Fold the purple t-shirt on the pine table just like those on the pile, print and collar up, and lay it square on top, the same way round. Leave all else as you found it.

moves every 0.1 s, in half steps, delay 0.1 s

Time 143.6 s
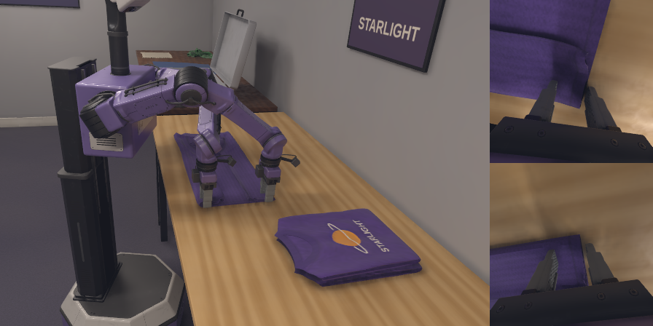C525 R529672550499600506526506404046e467569518 L477672535499600506527507404046e467589610

R500508502 L500506500
R500508502 L500506500
R500508500 L498506500
R500506500
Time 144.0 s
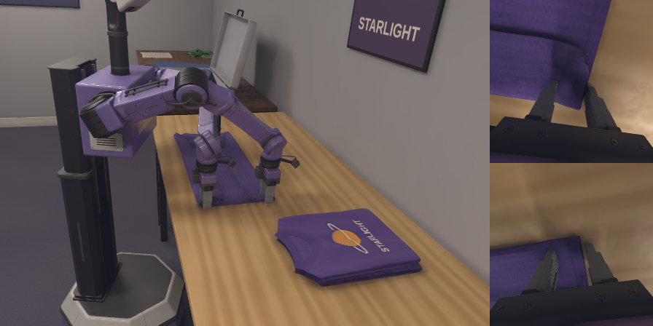C525 R529673550499600506526506404046e467570518 L477673535499600506527507404046e467589610

R500506500
hold
hold
R500506500500500500497 L500504502498500500497
R500506502
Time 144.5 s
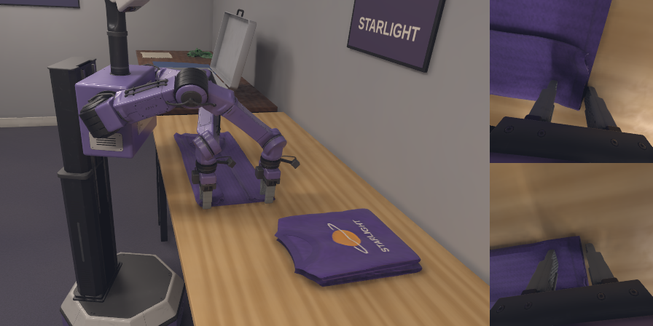C525 R529673550499600506526506404046e467570518 L477673535499600507527507404046e467590610

R498506502500500500497 L500504504498500500497
R498506504 L500504504
R498506504498500502497 L500504504500500500497
L500504504
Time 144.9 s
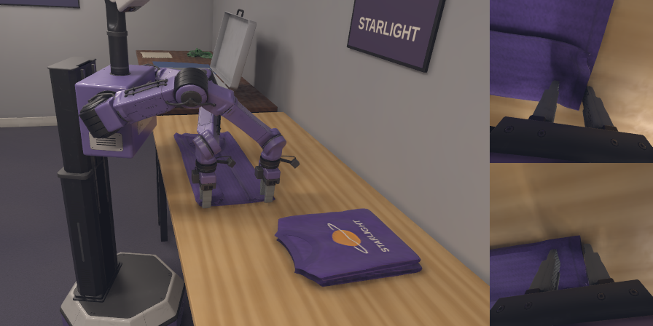C525 R529673551499600507526507404037e467570518 L476673536499600506527506404037e467589611

R498506504498500500497 L500504504500500500497
R498506504500500500500 L499504506
R498506504500500500497 L501506506500500500497
R498506504 L501506506
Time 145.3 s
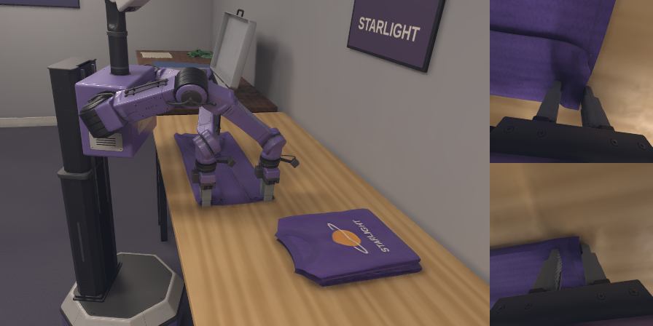C525 R529673551499600506526506404031e467570519 L476673537499600506527506404031e468589611

R498506504498500500497 L500504504500500500497
R498506504 L501504506
R498508504498500500497 L500504504500500500497
R498506504 L499506506
